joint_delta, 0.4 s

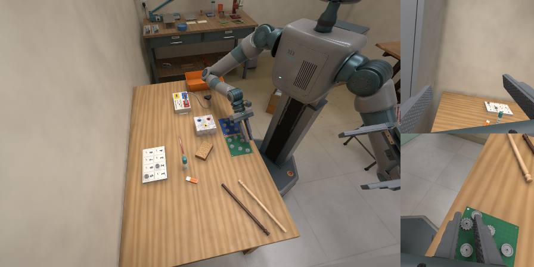R joints 24 43 -63 141 -138 62 0, 339 -15 59, 13 68 -72, 98 -19 0, 23. L joints -1 42 51 144 -91 69 18, 457 379 452, 86 -50 -7, -45 -82 34, 128. Torso joints 738. Base. Camera 932 338 864, -38 -53 -76, -80 61 -2

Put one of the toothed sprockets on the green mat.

R480499491465488467473496 B500500500
